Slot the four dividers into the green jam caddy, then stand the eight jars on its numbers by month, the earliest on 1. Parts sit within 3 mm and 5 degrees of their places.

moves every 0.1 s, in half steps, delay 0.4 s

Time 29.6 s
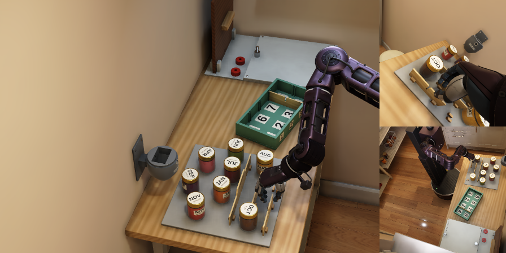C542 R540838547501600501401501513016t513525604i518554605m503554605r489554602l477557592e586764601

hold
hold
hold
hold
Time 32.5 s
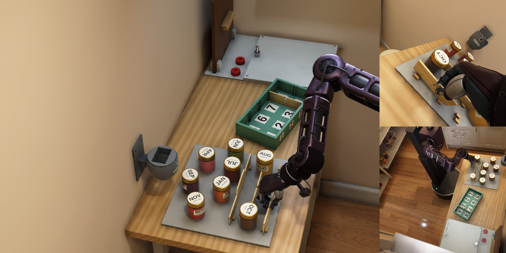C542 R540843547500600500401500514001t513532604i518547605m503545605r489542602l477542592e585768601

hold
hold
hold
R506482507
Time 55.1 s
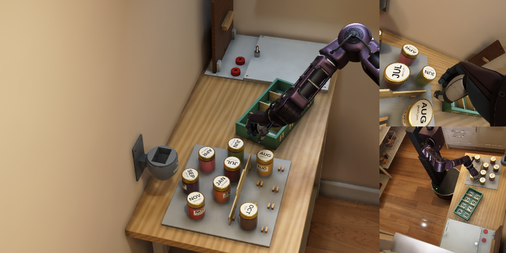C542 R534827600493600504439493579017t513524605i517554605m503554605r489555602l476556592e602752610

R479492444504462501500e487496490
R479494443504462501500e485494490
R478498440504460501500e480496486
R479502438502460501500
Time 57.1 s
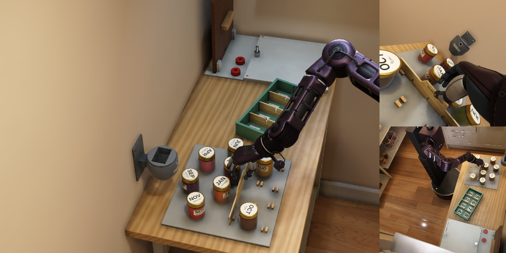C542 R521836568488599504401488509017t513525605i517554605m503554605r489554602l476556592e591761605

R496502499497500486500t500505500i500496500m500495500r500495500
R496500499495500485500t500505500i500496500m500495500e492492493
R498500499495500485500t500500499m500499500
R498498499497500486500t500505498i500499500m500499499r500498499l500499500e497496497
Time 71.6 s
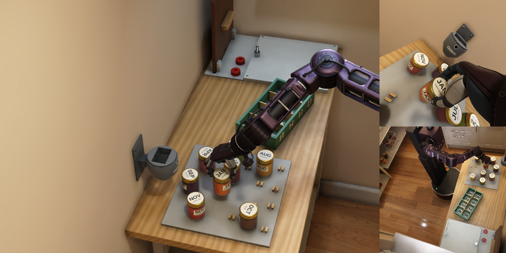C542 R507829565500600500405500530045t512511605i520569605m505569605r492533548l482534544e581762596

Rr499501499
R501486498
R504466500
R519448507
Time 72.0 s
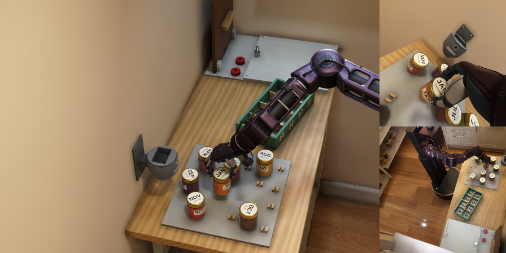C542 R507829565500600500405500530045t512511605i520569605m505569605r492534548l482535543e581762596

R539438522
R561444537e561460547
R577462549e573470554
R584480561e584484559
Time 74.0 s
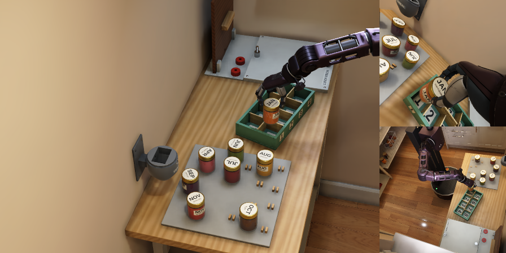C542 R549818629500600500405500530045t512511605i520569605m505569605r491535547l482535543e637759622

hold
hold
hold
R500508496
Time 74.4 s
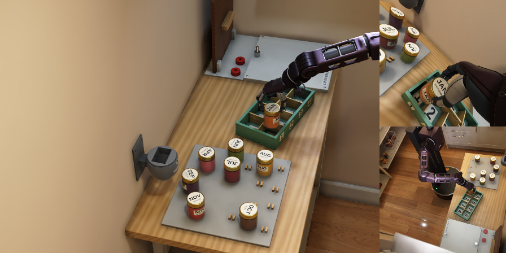C542 R550825631500600500405500530045t512511605i520569605m505569605r491536547l482535543e637762622

R498522493
R500538496
R500546496
R501544498
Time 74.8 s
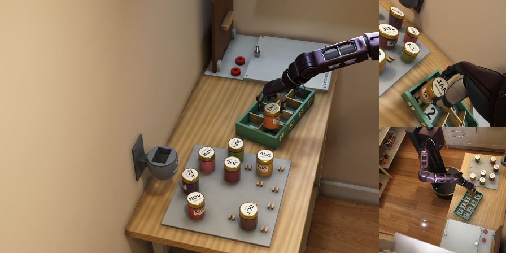C542 R550825631500600500405500530045t513511605i520569605m505569605r491536547l482535543e636762622

R501534498
R501522498
R501512496t501514498i499493499m500493499
Rt500505500i500497500m500498500
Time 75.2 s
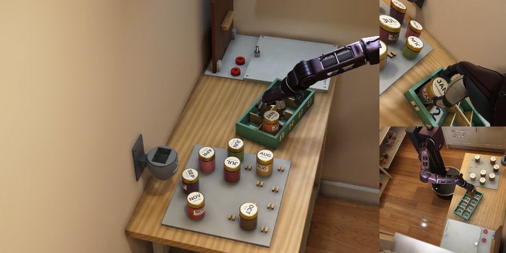C542 R549833631500600500404500530045t513511605i520569605m505569605r491536547l482535543e635765622

Rt500499500i500501500m500501500
Rt500497500i500503500m500503500
Rt500495500i500505500m500505500
Rt500494500i500505500m500505500r500500503l500500501
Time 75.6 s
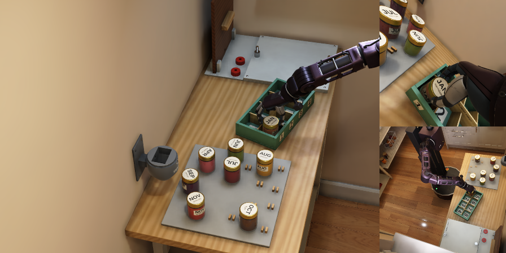C542 R549838631500600500405500530046t513510605i520569605m505569605r491536547l482535543e633767622

Rt500497500i500503500m500502500r500499503l500498505
Rr500498506
R499486497l500500502
R499466497500498500500i500499500r500500503l501500501
R484452485500494500500t500497500i500503500m500503500r500500502l501500501
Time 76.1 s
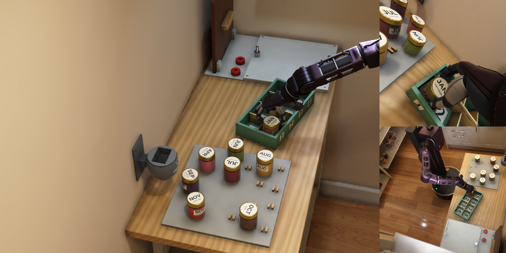C542 R549838631500600500405500530056t513505605i520574605m505574605r491536548l482535543e633767622

R457450468500488500500r500500502l501499502
R430456453500482500500
R415466443500478500500l500500501
R410474439500474500500l500500501
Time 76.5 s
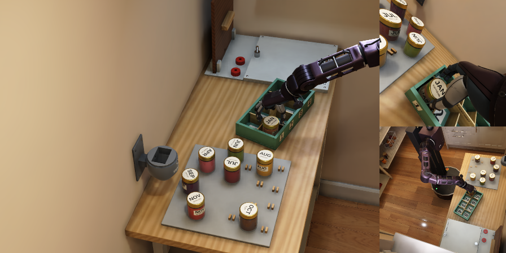C542 R549835631500600500404500529058t513504605i520575605m505574605r491534553l482533547e634766622

R410480439500474500500
R410482439502472501500
R410482439502472501500
R410484439500474500500
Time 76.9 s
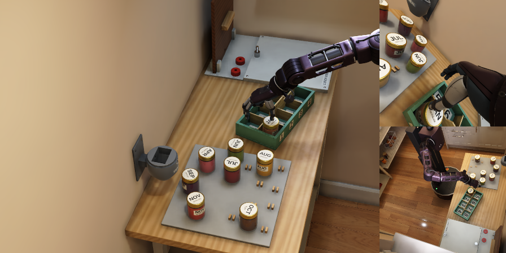C542 R537826623500600500402500518063t513502605i520577605m505577605r491534555l482533549e624763621

R410488439499474502500
R414502441499476502500
R422520446501480503500
R444534461502486501500
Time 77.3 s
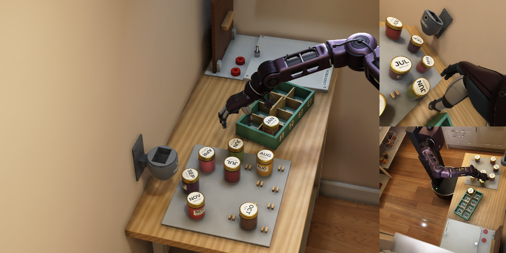C542 R518823611501600500400501499063t513501605i520578605m505577605r491534555l482533550e606764615

R472540478502492501500e467526468
R492532493
R501520498
R503508499
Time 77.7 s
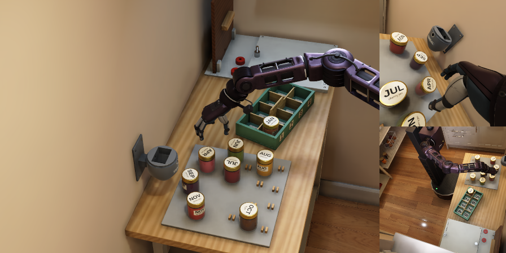C542 R500823600500600500402500482063t513501605i520578605m505577605r491534555l482533550e589770604

R501502498
R501500498500498500500
hold
R501498498500500500500
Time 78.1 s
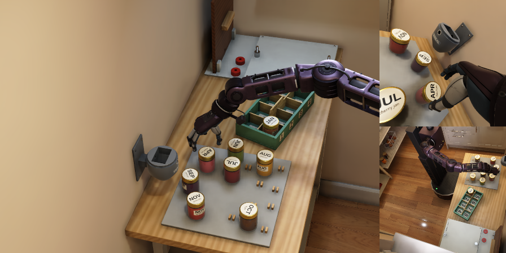C542 R496830597500600500402500478063t513501605i520578605m505577605r491534555l482533550e584774599

R501500498t500503500i500497500m500498500
R501514498t500504500m500497500
R501528496t500503500i500495500m500495500
R501534496t500510500i500494500m500490500
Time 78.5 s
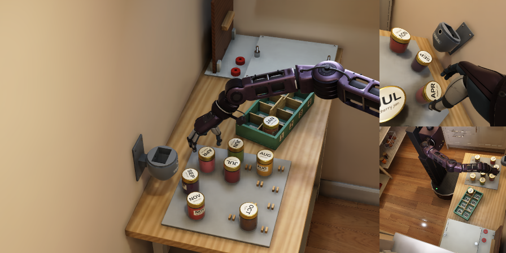C542 R496830597500600500403500477063t513501605i520578605m505577605r491534555l482533550e584774599

R501528498i500494500m500495500
R501518498t500503500i500494500m500495500
R501510496t500499500i500499500m500499500
Rt500506499i499497500m500496499r500500499l500500499
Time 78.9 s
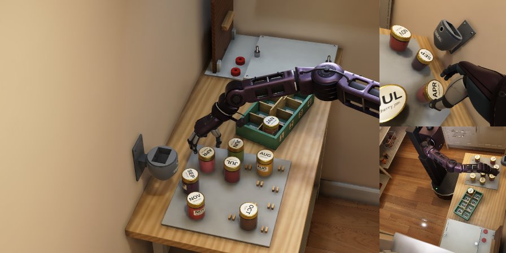C542 R496833597500600500402500478057t513504605i520574605m505574605r491534555l482533550e583776599

Rt501515498i499494500m500493499r500500497l501500498
Rt501519497i499492499m500492498
Rt501518498m500492499l501501498
Rt501519497i499490499m500490498r500500498l501500498
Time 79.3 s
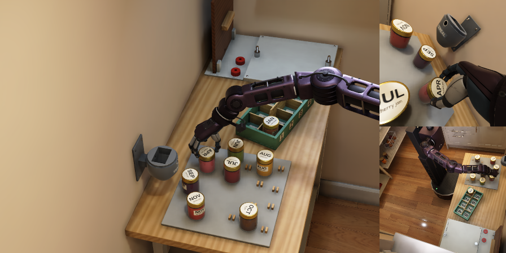C542 R496837597500600500402500478049t513508605i520569605m505569605r491534555l482533550e583779598

R501498498r500500498
R501492498r500500498l500500498
R501482498r500500498l500500498
R501470498
R501460496r500500498l500501498
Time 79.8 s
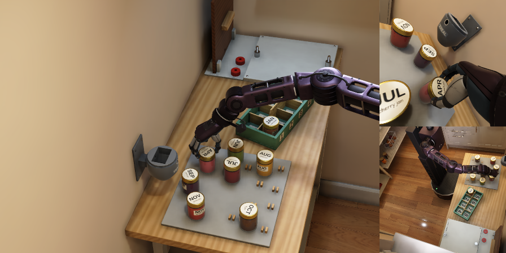C542 R497838597500600500402500478046t513510604i520568605m505568605r492534552l483533547e583779598

R501462496
R501470496
R501480498r500501499l500501499
R501486498
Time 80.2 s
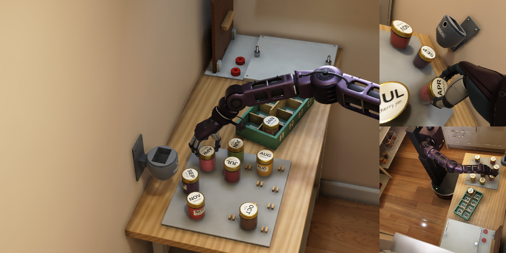C542 R496835597500600500403500478046t513510604i520568605m505568605r492534550l482533545e583778599

hold
hold
Ri500491499r500501499
hold
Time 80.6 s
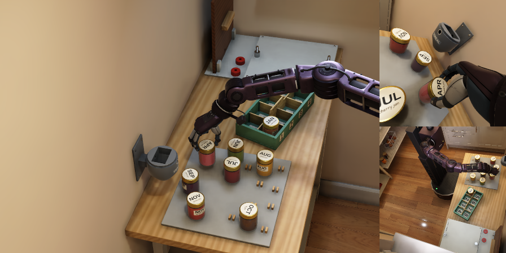C542 R496830597500600500402500478046t513510604i520568605m505568605r492534548l482534543e584774600

hold
R503476497
R504452500e507470509
R516426508e515454517
R531416521500498500500e535450526
R554422538500496500500
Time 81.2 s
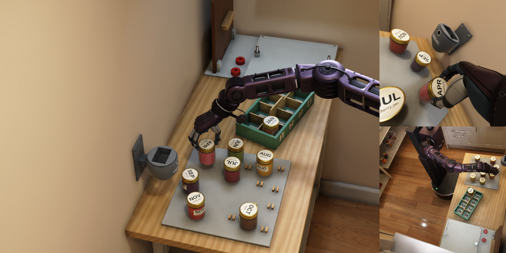C542 R496829597500600500402500478046t513510604i521568605m505568605r492536547l482535543e584774600

R572442552
R584466561500496500500
R587484564
R589496565500496500500e582502543
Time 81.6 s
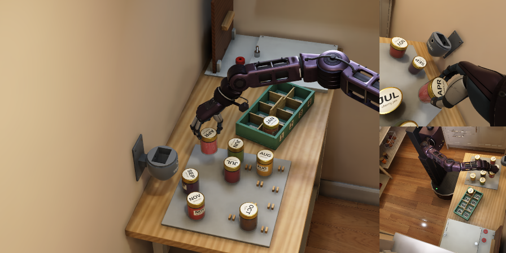C542 R499817600500600500403500477046t513510604i521568605m505568605r492536547l482535543e588766603

R589500565e582504536
R589502565501496498500e579504529
R589504565
R590502567500496500500
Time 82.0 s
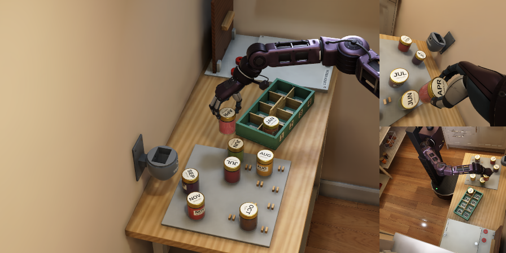C542 R515809612499600500403499475046t513510604i521568605m505568605r492536547l482535543e603763613

R589504565500496500500
R587508564
R584516561501498498500
R573534554
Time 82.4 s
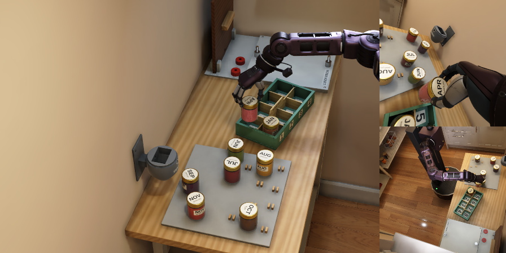C542 R533810626500600500404500473046t513510604i521568605m505568605r492536547l482535543e620764620

R557548541500498500500
R532552523500498500500e514518503
R512544507e502510501
R501528498
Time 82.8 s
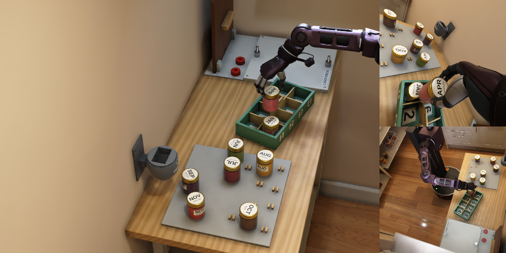C542 R551812639500600500404500471046t513510604i521568605m505568605r492536547l482535543e634768622

R500514496
hold
hold
hold
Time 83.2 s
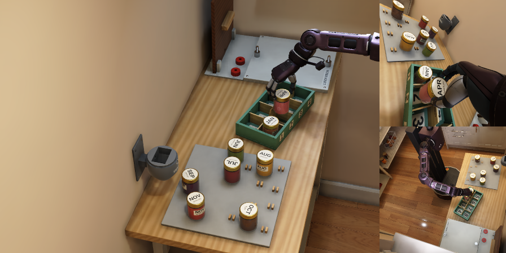C542 R559823645500600500405500469046t513510604i521568605m505568605r492536547l482535543e638771623

hold
hold
R501494496
hold
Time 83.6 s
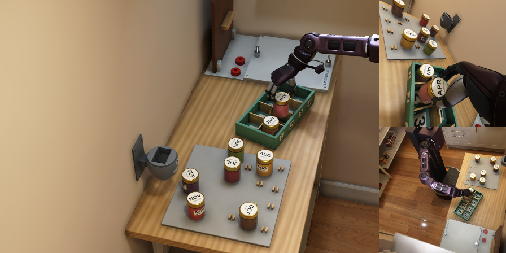C542 R559825645500600500405500470046t513510604i521568605m505568605r492536547l482535543e637772622

hold
hold
R499510497
R499524497
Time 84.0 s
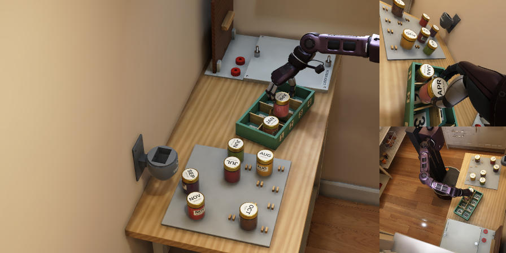C542 R559825645500600500405500470046t513510604i521568605m505568605r492536547l482535543e638772622

R500538496
R500546496
R501544496
R501534498
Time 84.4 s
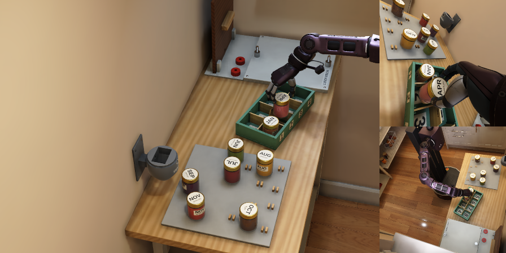C542 R559826645500600500405500470046t513510604i521568605m505568605r492536547l482535543e637772622

R501520498
R501512496t501515498i499493499m500493499
R501502496500500500500t500505500i499498500m500497500
Rt500499500i500501500m500501500
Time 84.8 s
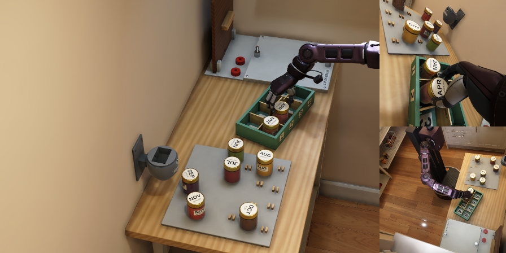C542 R559835645500600500405500470046t513510604i521568605m505568605r492536547l482535543e636776622

Rt500497500i500503500m500503500
Rt500496500i500505500m500505500
Rt500496500i500505500m500505500r500500503l500500502
Rr500499503l500499503
Rt500499500r500499506l500498505
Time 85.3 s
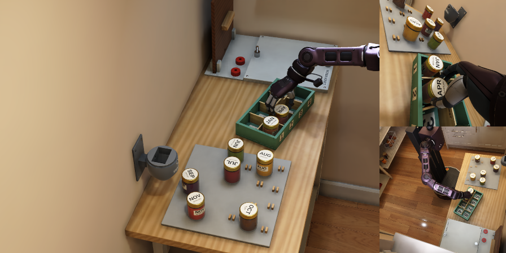C542 R559838645500600500405500470048t513508605i520569605m505568605r492536547l482535543e635777622

R499486497l500499503
R500464496r500499504l500500503
R484448481500498500500t500497500i499503500m500503500
R460446454r500500502l501500502e482474502
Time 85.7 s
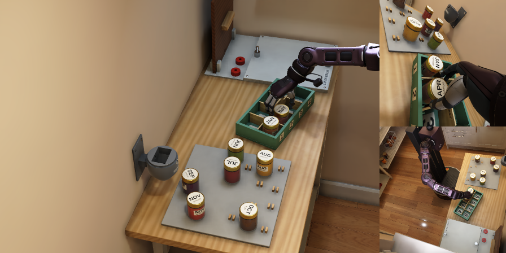C542 R559838645500600500405500470057t513504604i520574605m505574605r492535549l482534544e635777622

R436454432500496500500t500498500e468474498
R425464422500496500500e457480496
R421474416500494500500e443488493
R419478415500494500500e438486489
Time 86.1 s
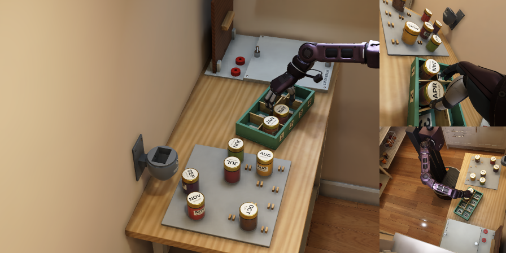C542 R558832644500600500405500469059t513503604i520575605m505575605r492534554l482533548e636775622

R419480415500494500500e433484485
R421484416500494500500
R424496419
R428514425499496502500
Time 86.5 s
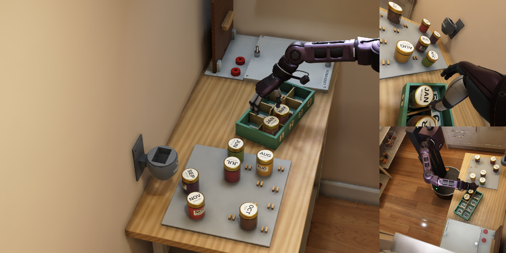C542 R543824630500600500406500466063t513501605i520577605m505577605r492534556l482533550e627771622

R447532443
R472542468
R494536489502500501500
R501520496
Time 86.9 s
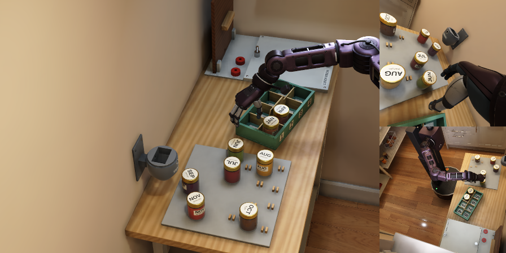C542 R527822613500600500407500463063t513501605i520577605m505577605r492534556l482533550e613768618

R503508497
hold
hold
hold
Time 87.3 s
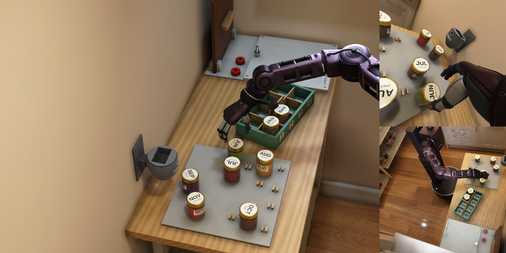C542 R519829606500600500408500462063t513501605i520577605m505577605r492534556l482533550e605772615

R501498498
R501500498t500501500i500499500m500499500
R501514498t500506500i500497500m500497500r500500499
R500528500t500505500i500495500m500495500r499500500
R500534500t500501500i500499500m500498500e491514496
R501530498t500507500i500496500m500496500r500500499
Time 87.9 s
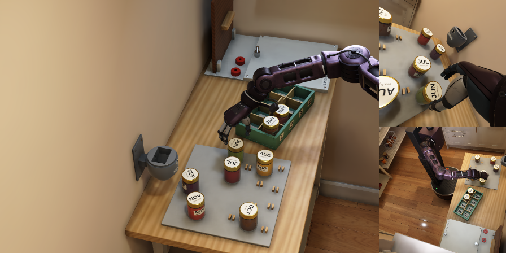C542 R520830606500600500408500462063t513501605i520577605m505577605r492534556l482533550e605773615

R500518496t500504500i500495500m500495500r501500500
R501508496t500504500
Rt500499500i500495500m500495500r500500501
Rt500504500i500498500m500498500r499500500
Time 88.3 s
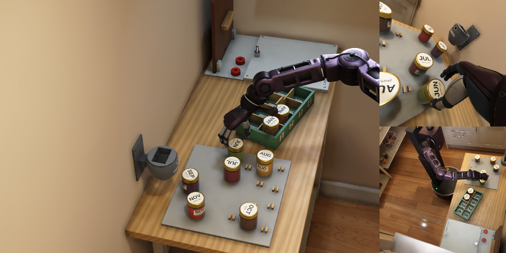C542 R520835606500600500408500462055t513506605i520574605m505573605r491534555l482533550e604775614

Rt501512499i500496500m500496499r499500498l500500499
Rt501519498i500493500m500493499l500500498
Rt501519497i500492499r500500497
Rt501519497i499490499m500490498l501500498
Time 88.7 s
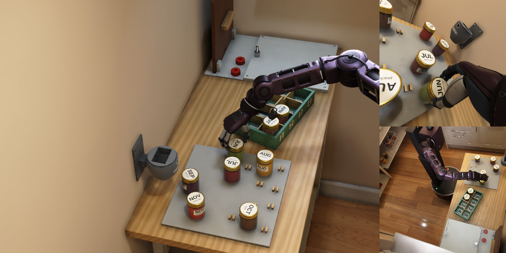C542 R519838606500600500408500462049t513508605i520570605m505570605r492534555l482533550e604776614

R499492497r500500498l501500498
R500484496r500500498
R500470496t501519497r500500498l500500498
R501462496
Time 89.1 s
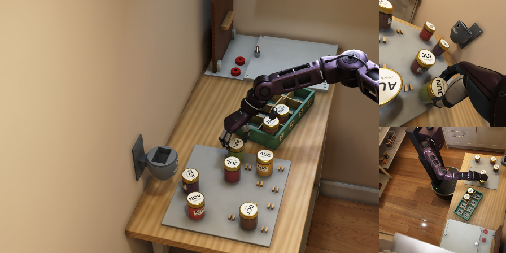C542 R520838606500600500408500462046t513510605i520569605m505569605r491534553l482533548e604776614

R501460496500498500500r500500498l500500498
R501470498
R501480498
R501488498r500501498l500501499
